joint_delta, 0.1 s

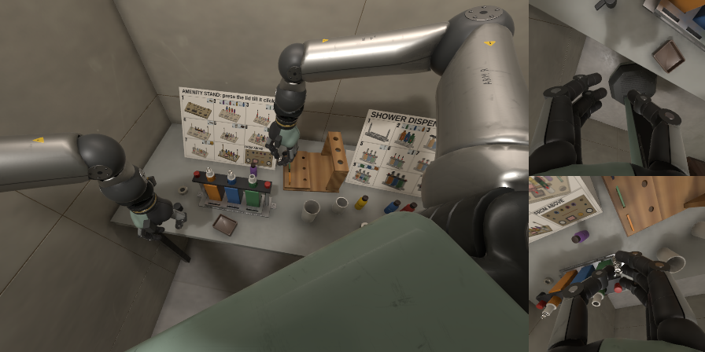R joints 104 51 -113 109 -73 3 -73, 507 -276 209, 4 3 -100, -77 -64 -5, 7, tips 0 -11 144, 23 7 145, 0 14 147, -23 10 145. L joints 105 26 -121 118 -63 1 -105, 437 118 173, 1 1 -100, -22 -98 -1, 30, tips 0 25 145, 23 -30 147, 0 -22 147, -23 -30 146. Torso joints 830. Base. Head -26 55. Camera 121 -32 745, 51 -25 -82, -43 -90 0

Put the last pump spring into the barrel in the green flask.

R548477497562514515585493t500505497i500500500m500492497r500500501 L503501501502499502501501t500500500i500500500m500499500r500500500 T498 B500500500
